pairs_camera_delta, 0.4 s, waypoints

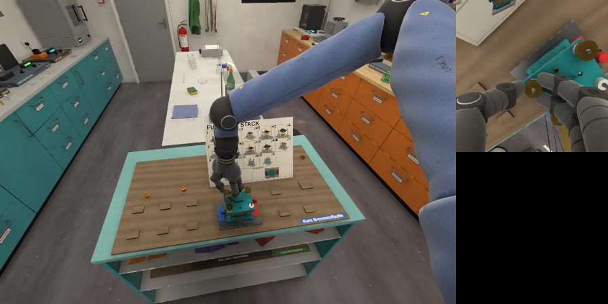R -6 157 765, 0 74 68, 83 37 -41, 14, tips 0 -20 176, 15 16 178, -15 16 178. Base. Head -4 42. Camera 761, 0 -74 -67

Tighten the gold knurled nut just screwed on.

position x=+2 y=-1 z=+1 rotation rx=+0.4 ry=+33.7 rz=+31.3 grip=-14 thumb thumb_x=+0 thumb_y=+19 thumb_z=-8 index index_x=+0 index_y=-12 index_z=-5 middle middle_x=+0 middle_y=-14 middle_z=-6 | base forward=+0 left=+0 turn_left=+0.0 | head pan=-0.1 tilt=+0.0
